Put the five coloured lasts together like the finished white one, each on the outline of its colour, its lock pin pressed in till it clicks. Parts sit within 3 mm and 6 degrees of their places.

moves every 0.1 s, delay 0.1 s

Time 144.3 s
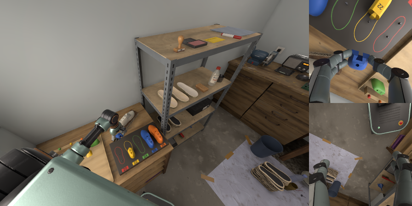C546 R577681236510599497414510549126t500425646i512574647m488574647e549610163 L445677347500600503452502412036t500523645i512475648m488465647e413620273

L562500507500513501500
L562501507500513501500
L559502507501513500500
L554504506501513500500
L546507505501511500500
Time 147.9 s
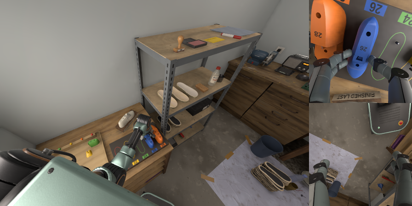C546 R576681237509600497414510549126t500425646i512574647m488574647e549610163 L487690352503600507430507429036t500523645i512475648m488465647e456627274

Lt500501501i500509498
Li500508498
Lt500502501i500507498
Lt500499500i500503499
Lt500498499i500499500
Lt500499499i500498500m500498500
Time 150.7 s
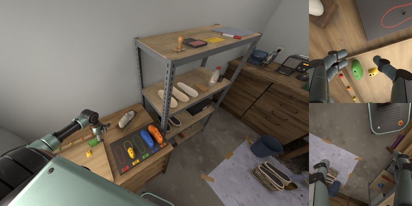C546 R577681237510600497414510549126t500425646i512574647m488574647e550610163 L402679348500600501524501403053t500535646i512466647m488465647e381591276

L454515497499482500500
L465519497500487500500
L479522498500493500500
L490518498
hold
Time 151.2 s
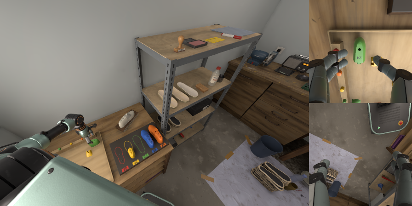C546 R577681237510599497414510549126t500425646i512574647m488574647e550610163 L383687347501600500547499412053t500535646i512466647m488465647e382593277

L501501499
hold
hold
hold
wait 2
L501498500
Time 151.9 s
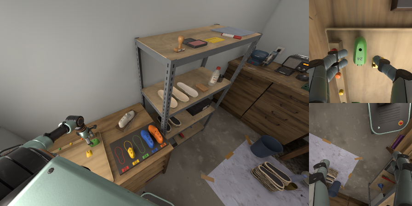C546 R577681236510599497414510549126t500425646i512574647m488574647e550610163 L382690347500600500547500412053t500535646i512466647m488465647e383595277

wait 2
L501499499
L501500499t500498500i500502500m500503500
L501506499t500495499i500504499m500504499
L500514500t500498500i500502500m500502500
L500520499
L501521500
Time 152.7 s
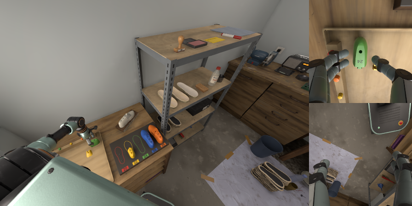C546 R577681237510599497414510549126t500425646i512574647m488574647e550610163 L382695347500600499547499412048t500533645i512468646m488468647e387599278

L501517500
L501511499
L501506498
hold
L500500500
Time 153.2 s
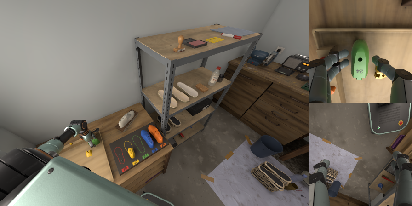C546 R577681237510600497414510549126t500425646i512574647m488574647e549610163 L382701347500600500547500412048t500533646i512468647m488469647e391603279

hold
Lt500496500i500503500m500503500
Lt500495500i500505500m500505500
Lt500495500i500505500m500505500
Lt500495500i500505500m500505500
Lt500495500i500505500m500505500
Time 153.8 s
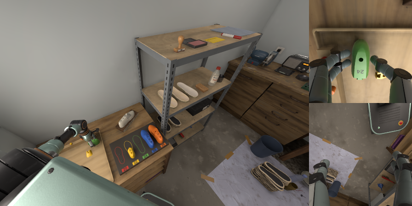C546 R577681236510599497414510549126t500425646i512574647m488574647e550610163 L382701347500600500547500412038t500528646i512472647m488473647e392603279

Lt500498500i500505500m500501500
Lt500500499i500505500
Lt500493498i500504499m500506498
Lt500485495i500508497m500512496
Lt500478492i500513495m500516495
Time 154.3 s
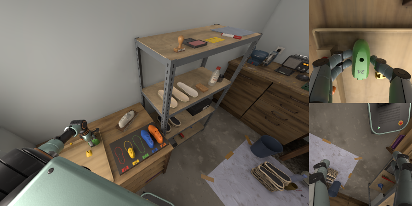C546 R577681236510599497414510549126t500425646i512574647m488574647e550610163 L382701347500600500547500412033t500526645i512476647m488475646e392603279

L501498499t500479493i500514496
L501495499t500480493
L502490499i500514496
L507485499
L515481499501502500500
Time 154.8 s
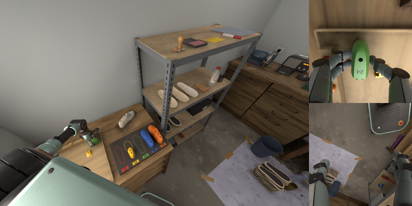C546 R577681236510599497414510549126t500425646i512574647m488574647e550610163 L383699347500600500547500412032t500525645i512476646m488475646e390603278

L527481498500508500500
L537482497500515500500
L543485496500519500500
L541488496500519500500
L536492497500515500500
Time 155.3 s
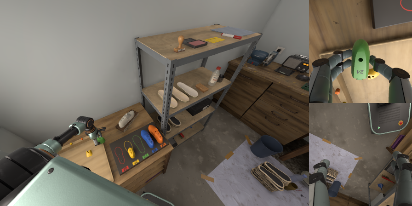C546 R577681237510599497414510549126t500425646i512574647m488574647e550610163 L399691346500600500526500404032t500525645i512476646m488475646e387600274

L528495498500511500500
L516498499
L506499499
L501499500500500499500
hold
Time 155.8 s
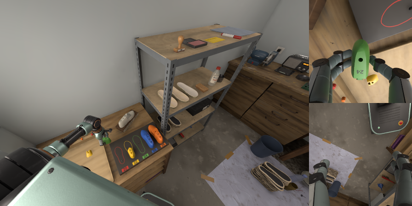C546 R577681236510600497414510549126t500425646i512574647m488574647e549610163 L409689345500600500513500401032t500525645i512476646m488475646e390604273

hold
L501498499 B500499501
B501493509
B502481525
B503466543
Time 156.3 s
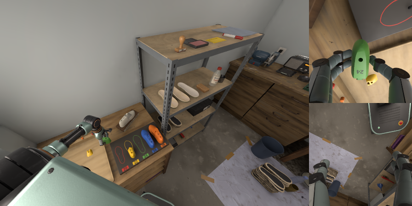C546 R578680236510599497414510549126t500425646i512574647m488574647e552610162 L410690345501600500513500401032t500525645i512476646m488475646e392604272

B505455556
B506450562
L503498498500500501500 B506449563
B505457555
B504467544
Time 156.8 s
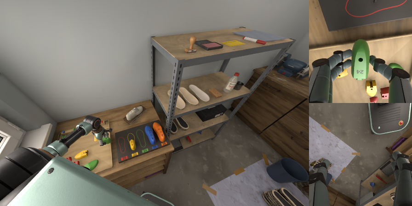C546 R576681237509600498413509549126t500425646i512574647m488574647e545610163 L408688346500600500513501401032t500525645i512476646m488475646e387604277

B502483524
hold
hold
hold
hold
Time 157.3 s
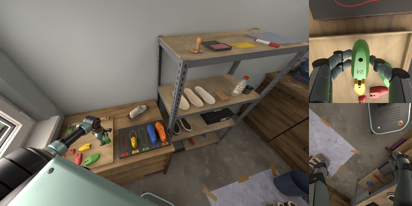C546 R577681236510599497414510549126t500425646i512574647m488574647e550610162 L409689345500600500513500401032t500525645i512476646m488475646e391604272

hold
hold
hold
hold
hold
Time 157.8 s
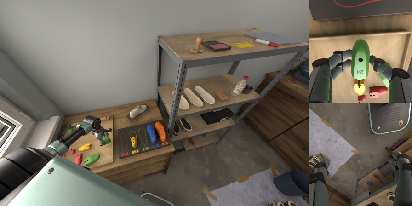C546 R576681237510600497414510549126t500425646i512574647m488574647e549610163 L408689345500600500513500401032t500525645i512476646m488475646e390604273

L503488499
L509477500
L522473500500501500500
L535474501500505500500
L549478502500518500500t500482494i500515495
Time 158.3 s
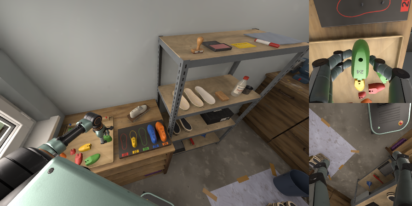C546 R577681237510599497414510549126t500425646i512574647m488574647e550610163 L415681346500600500512500401032t500525645i512476646m488475646e388602273

L558484503500533500500
L563491504500541500500
L563495504500542500500
L564498503500543500500
L563501503500542500500
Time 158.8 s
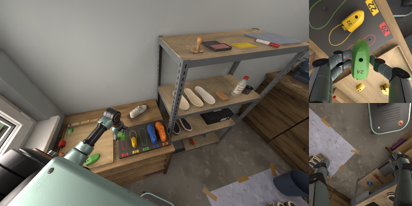C546 R577681236510599497414510549126t500425646i512574647m488574647e549610163 L448675347500600500445500417032t500525645i512476646m488476646e416621274

L563506503500543500500
L559511503500541501500
L551518502500536500500
L539523501500528500500
L524525500500516500500
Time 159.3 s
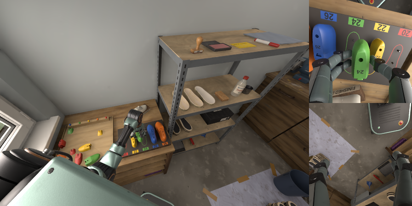C546 R576681236509600497414510549126t500425646i512574647m488574647e549610163 L476683349500600499405500470032t500525645i512476646m488476646e448627275

L512523500
L503515499
hold
hold
L499498499501500500500
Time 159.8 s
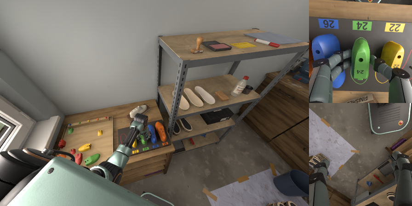C546 R577681236510600497414510549126t500425646i512574647m488574647e549610163 L480690349500600499403500475032t500525645i512476646m488476646e452627275

hold
hold
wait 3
L499500500
hold
hold
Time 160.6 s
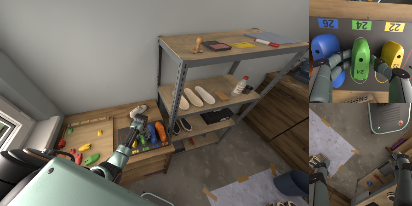C546 R576681236510600497414510549126t500425646i512574647m488574647e549610163 L480690349500600500403500475032t500525645i512476646m488476646e451627275

hold
L500499499500500499500
L500502498500501499500
L500504498500501499500
L500505499
L500505499
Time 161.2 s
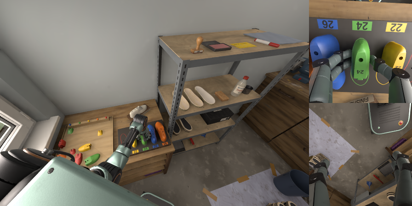C546 R576681236510600497414510549126t500425646i512574647m488574647e549610163 L480692349501600500403501476032t500525645i512476646m488476646e451627275

L500505499
L500504499
L499504499
L499504499
hold
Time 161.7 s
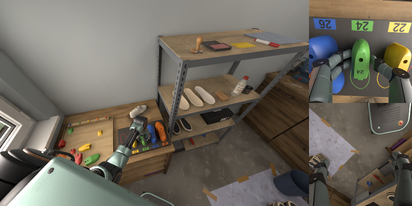C546 R576681236510600497414510549126t500425646i512574647m488574647e549610163 L480695349501600500403501476032t500525645i512476646m488476646e451627275

hold
Lt500487496i500511496m500511497
L500500500t500496499i500503499m500503499
L500499500t500501500i500499500m500499500
Lt500502500i500498500m500498500
L500497499t500503500i500497500m500497500
L500495499t500504500i500495500m500496500
L499490499t500510500i500490500m500490500
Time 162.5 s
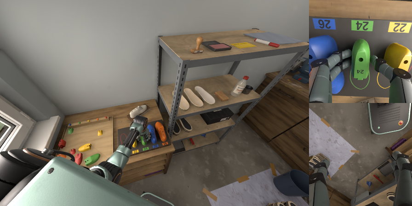C546 R576681236510600497414510549126t500425646i512574647m488574647e549610163 L480694349501600500403501476038t500528645i512473646m488473646e451627275

L497484499i500491500
L491475499
L483470498500499500500
L467471496500495500500
L452476495500489500500
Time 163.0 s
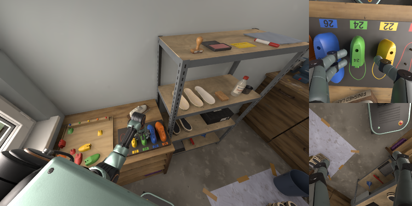C546 R576681236509600497414510549126t500425646i512574647m488574647e549610163 L476684349501600500403501475056t500537645i512464646m488464646e447627274

L440483493499481500500
L435489493499474500500
L434495493500471500500
L435498493500471500500
L434499493500471500500
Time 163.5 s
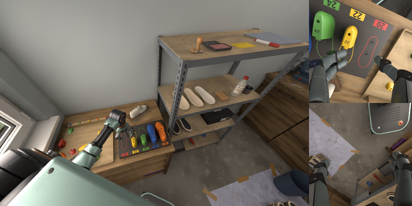C546 R577681236510600497414510549126t500425646i512574647m488574647e550610163 L447677346501600500419501442057t500537645i512464646m488463646e414621273

L434499493500471500500
L433499493500470500500
L434499493500470500500
L435501493499470500500
L435503493499470500500
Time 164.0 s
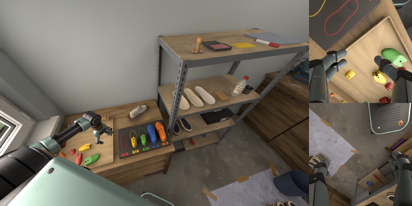C546 R577681237510600497414510549126t500425646i512574647m488574647e550610163 L408677343500600500466500406057t500538645i512464646m488463646e378587274

L437508494500471500500
L439514494500472500500
L448523495500476500500
L462530496500483501500
L479531496500491501500
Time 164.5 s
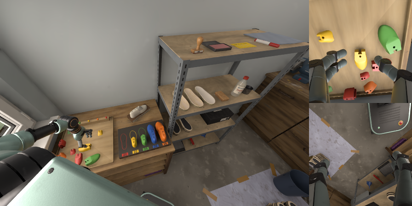C546 R577681236510600497414510549126t500425646i512574647m488574647e550610163 L378683340501600500511500401057t500538645i512464646m488463646e374580275

L492528498
L500516499
L502505499
hold
hold
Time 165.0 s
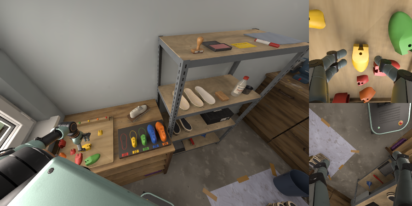C546 R577681236510600497414510549126t500425646i512574647m488574647e550610163 L372695340500600500519500402057t500538645i512464646m488463646e381593274

hold
hold
L502499500
hold
L502498500
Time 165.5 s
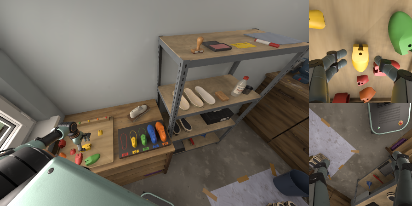C546 R577681237510599497414510549126t500425646i512574647m488574647e550610163 L373695340500600500519500402057t500538645i512464646m488463646e381593274

hold
hold
hold
L501506499
L501513499
L500516499
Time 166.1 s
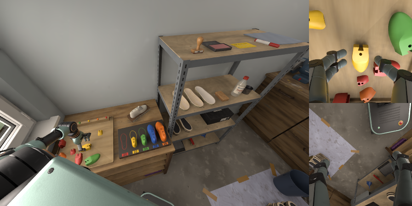C546 R577681237510599497414510549126t500425646i512574647m488574647e550610163 L373695340500600500519500402057t500538645i512464646m488463646e382594274

L500515500
L501513500
L501509500
L501503499
L501500499
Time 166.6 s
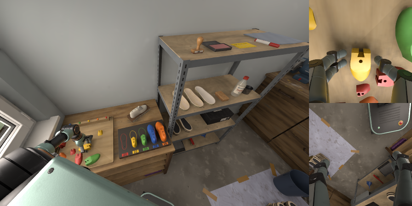C546 R577681236510599497414510549126t500425646i512574647m488574647e550610163 L373704340500600500519500402057t500538645i512464646m488463646e388601275

hold
hold
Lt500496500i500504500m500504500
Lt500495500i500505500m500505500
Lm500505500
Lt500495500i500505500m500505500
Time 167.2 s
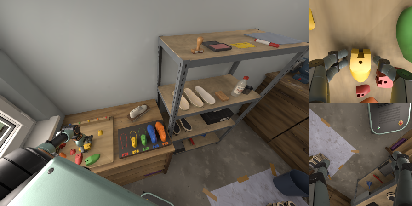C546 R577681236510599497414510549126t500425646i512574647m488574647e550610163 L373704340500600500519500402049t500533645i512468646m488467646e388601275

Lt500495500i500505500m500505500
Lt500495500m500505500
Lt500500501i500504500m500500501
Lt500501500i500504500m500499500
Li500504501
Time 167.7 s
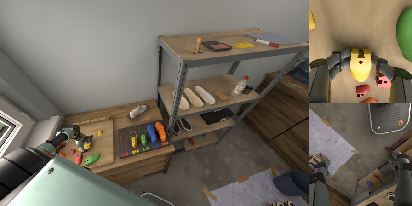C546 R577681237510599497414510549126t500425646i512574647m488574647e550610163 L373704340500600500519500402042t500531646i512474646m488469647e388601275

Li500504500m500500499
Lt500495499i500502499m500504499
Lt500487497i500507498m500510498
Lt500480494i500512496m500515497
Lt500480494i500514496m500515497
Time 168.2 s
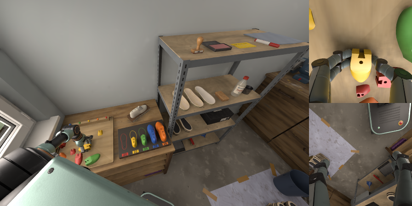C546 R577681237510599497414510549126t500425646i512574647m488574647e550610163 L373704340500600500519500402038t500529645i512476646m488471646e388601275

L501498500t500480494i500515495m500516496
L501494500
L504489500
L513485502
L524482503500501500500
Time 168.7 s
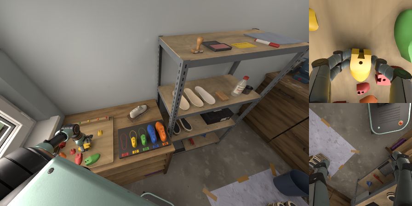C546 R577681236510599497414510549126t500425646i512574647m488574647e550610163 L375700340500600500519500402037t500528645i512476646m488471646e385598274

L536481506500509500500
L548482508500518500500
L557484510500527500500
L561485511500534501500
L564486512500536501500
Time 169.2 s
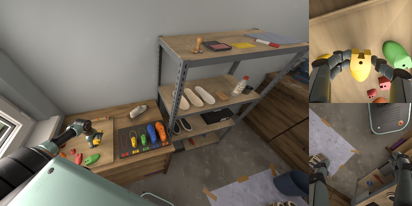C546 R577681237510599497414510549126t500425646i512574647m488574647e550610163 L397692344500600500488500401037t500528645i512476646m488471646e386599273

L565487512500537500500
L564487512500536500500
L564487512501536501500
L565488512501537501500
L563489511500536500500
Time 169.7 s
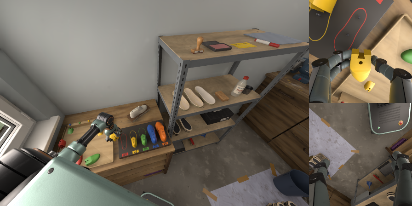C546 R577681236510599497414510549126t500425646i512574647m488574647e549610163 L430686350499600502429500430037t500528645i512476646m488471646e403614274

L557491510500533500500
L551493509501529500500
L540498506501520500500
L527501504500511500500
L515502502500505500500
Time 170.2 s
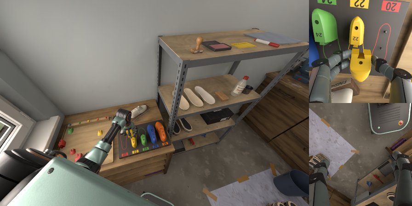C546 R576681236510600497414510549126t500425646i512574647m488574647e549610163 L458683355499600502404500474037t500528645i512476646m488471646e431625279

L504500500
hold
hold
L500499499
hold
L500499499
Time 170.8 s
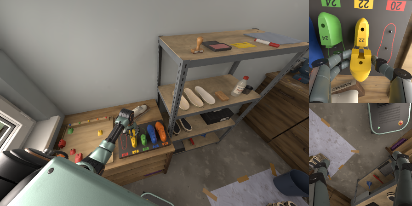C546 R577681236510600497414510549126t500425646i512574647m488574647e549610163 L459684355500600503403500475037t500528645i512476646m488471646e433625279

L499499499
hold
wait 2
L500500499t500481494i500514496m500517495
L501502499
L501504499500499499500
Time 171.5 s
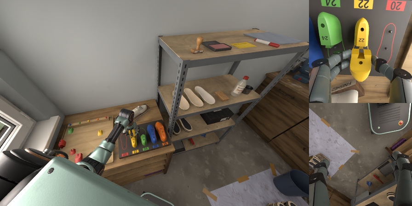C546 R577681236510600497414510549126t500425646i512574647m488574647e549610163 L459684355499600503403500475037t500528645i512476646m488471646e433625279

L501504499
L500504499500500500500
L500504498
L500502498
L500501498
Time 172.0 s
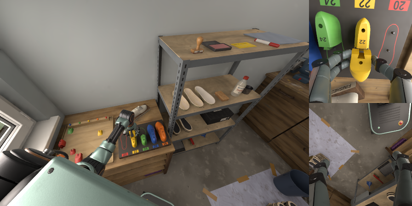C546 R577681236510600497414510549126t500425646i512574647m488574647e549610163 L459687355500600502403501474037t500528645i512476646m488471646e433625279

L500501499
L500502499
L500502500
L500503499
L500504499
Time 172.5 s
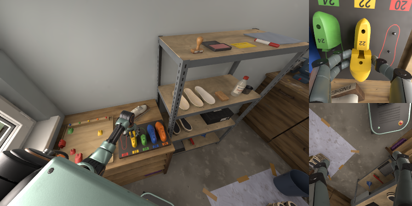C546 R577681236510600497414510549126t500425646i512574647m488574647e549610163 L459688355500600502403501474037t500528645i512476646m488472646e434625278

L500505499
L500505499
L499505499
L499505499
L500505499500499500500
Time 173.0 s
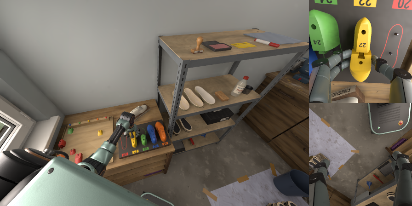C546 R577681236510600497414510549126t500425646i512574647m488574647e549610163 L459691355500600502403501474037t500528645i512476646m488471646e434625278

L500504499
L500504499
L500505499
L500505499
L500505499
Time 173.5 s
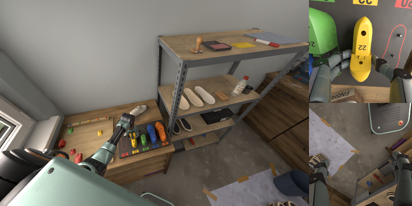C546 R577681236510600497414510549126t500425646i512574647m488574647e549610163 L459694355500600502404501473037t500528645i512476646m488471646e435625278

L500504499
L500504499
L500505500
hold
L500501499
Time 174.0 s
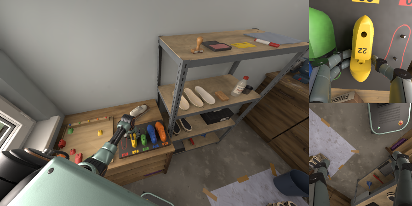C546 R577681236510600497414510549126t500425646i512574647m488574647e549610163 L459697355500600502404501473037t500528645i512476646m488472646e435625279

L500499499
hold
hold
hold
hold
